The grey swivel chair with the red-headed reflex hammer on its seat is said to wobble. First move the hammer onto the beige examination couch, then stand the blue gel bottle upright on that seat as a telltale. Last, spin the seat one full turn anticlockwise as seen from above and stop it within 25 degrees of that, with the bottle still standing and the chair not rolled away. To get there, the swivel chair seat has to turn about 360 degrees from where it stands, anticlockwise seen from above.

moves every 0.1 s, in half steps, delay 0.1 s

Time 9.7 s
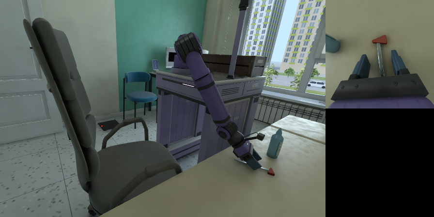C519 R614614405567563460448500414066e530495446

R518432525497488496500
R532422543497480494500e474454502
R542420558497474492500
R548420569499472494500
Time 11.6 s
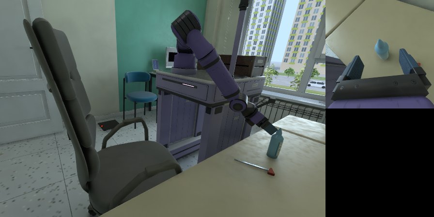C519 R634580431581557487485500401090e526474447

hold
R508508501
R516520499
R530536497
R539548493
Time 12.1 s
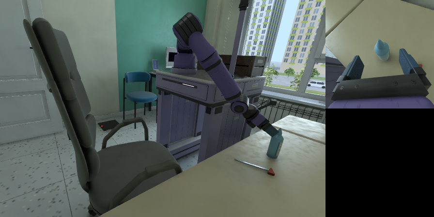C519 R636583431581557487485500401090e528477446

R544550495
R542548495e532558499
R536534496e524548500
R530524497e524530500
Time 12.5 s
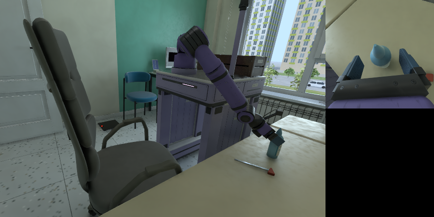C519 R646595429581557488485500401090e535489445

R522514498e520516501
R512506500e512508500
Re506502499
R502498502
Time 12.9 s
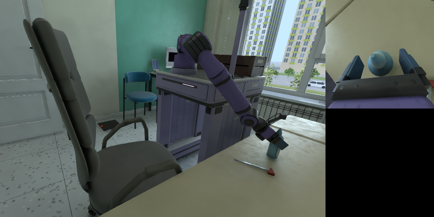C519 R650597428581557487485500401090e539494445

hold
hold
R500498502500500500460
R500498502500500500460
R500498502498500500460
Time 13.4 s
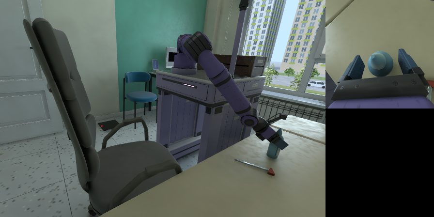C519 R650597428581557487485500401075e540494445

hold
hold
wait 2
R500488502
R500476502
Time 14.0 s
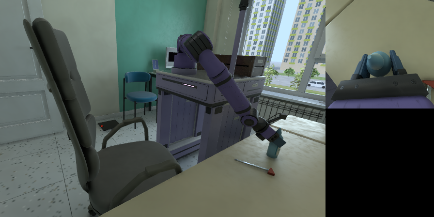C519 R650597428581557487485500401049e540493445

R500460502
R500450502
R500454500
R500470502
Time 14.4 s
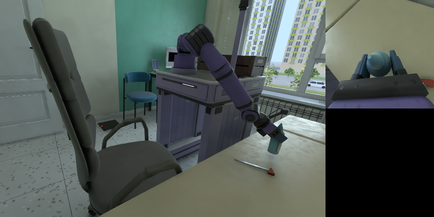C519 R650590428581557487484500401049e541485445

R500482502
hold
hold
hold
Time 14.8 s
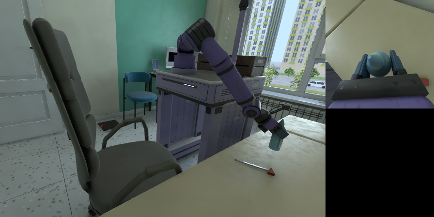C519 R650586428581557487485500401049e541481445

R486488502
R470480503
R444478503500504500500
R418478506500506500500
R402482507500506500500e417476510
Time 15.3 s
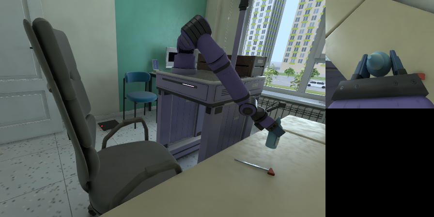C519 R643584429581557486483500401049e535477446

R396492508500508500500e409486513
R392498508500510498500e416486516
R390502509500512500500e420486520
R390506509500514500500
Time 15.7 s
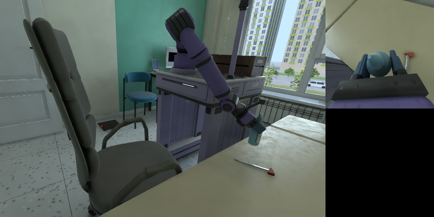C519 R620582430580557481477500403049e517472449

R394508508500514500500
R392510508500516500500
R392510506500518500500e422498531
R393512506500518500500e422502533
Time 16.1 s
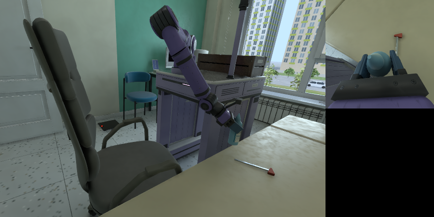C519 R595584432577557472466500406049e500469454

R394514508500518500500e427504535
R392516508500520500500e427504539
R394516510500520500500e430506540
R390518509500522500500e428508545
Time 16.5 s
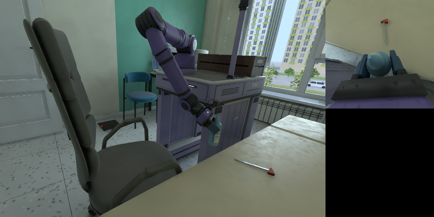C519 R572587433573557461453500412049e484470462

R392518508500524500500e433510546
R390522509500524500500e435512548
R392522508500524500500e437514549
R392522508500526502500e440514551
